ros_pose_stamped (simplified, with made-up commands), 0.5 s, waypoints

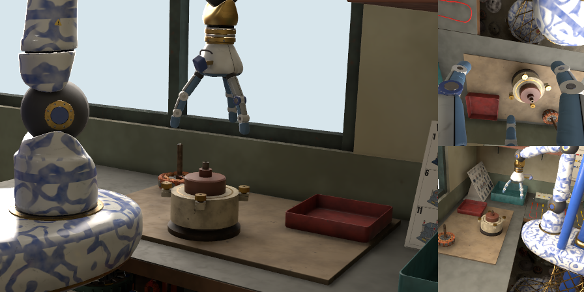R 373 -45 285, 0 0 -100, 0 100 0, 142, tips 0 -82 147, 71 41 147, -71 41 147. Base. Camera -381 -1034 473, 60 78 -19, 80 -60 3
pose: {position: {x: 0.3727, y: -0.0445, z: 0.2849}, orientation: {x: 0.000, y: -1.000, z: 0.000, w: 0.001}}
gripper: {position: 0.1421}
thumb: {thumb_x: 0.0000, thumb_y: -0.0818, thumb_z: 0.1467}
index: {index_x: 0.0707, index_y: 0.0408, index_z: 0.1467}
middle: {middle_x: -0.0707, middle_y: 0.0408, middle_z: 0.1467}
base: {forward: 0.0000, left: 0.0000, turn_left: 0.000}

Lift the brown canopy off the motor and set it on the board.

pose: {position: {x: 0.3713, y: -0.0444, z: 0.2855}, orientation: {x: 0.000, y: -1.000, z: 0.000, w: 0.000}}
base: {forward: 0.0122, left: -0.0050, turn_left: 0.000}
